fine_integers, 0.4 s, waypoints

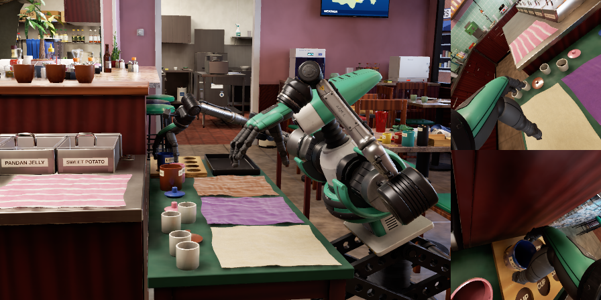R 676 -341 64, 0 2 -100, 70 -72 -1, 78, tips 15 0 125, 23 93 125, 6 93 126, -10 40 66, -21 39 60. L 480 357 195, 1 0 -100, -100 0 -1, 96, tips 15 12 123, 21 -106 124, 4 -106 125, -13 -107 122, -28 -104 102. Base. Camera 718 1493 432, -13 -97 -18, -99 13 2
67647,-34079,6450,-28930,-11759,-140,7820,1531,7,12453,2332,9319,12530,640,9336,12569,-977,3996,6608,-2131,3911,5954,47957,35739,19486,-22205,22195,-80,9600,1510,1202,12308,2107,-10569,12422,399,-10623,12529,-1252,-10689,12155,-2807,-10443,10219,0,0,0

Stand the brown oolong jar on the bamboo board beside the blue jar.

67603,-33902,9991,-28902,-11821,-138,8895,1534,-446,12452,2329,9860,12525,637,9890,12565,-981,3977,6593,-2112,3915,5961,47941,35740,19500,-22204,22193,-84,9600,1510,1202,12308,2107,-10569,12422,399,-10623,12529,-1252,-10689,12155,-2807,-10443,10219,6,1,0
